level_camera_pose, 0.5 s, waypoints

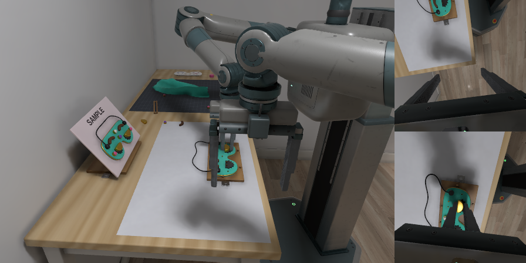R 107 483 803, 0 100 0, 100 0 -7, 20. L 104 334 419, 0 100 0, 100 0 -9, 128. Base. Camera 516, 0 47 88, 100 0 0
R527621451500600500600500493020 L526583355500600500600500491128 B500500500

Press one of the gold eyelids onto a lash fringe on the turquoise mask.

R527621451501600500600499494033
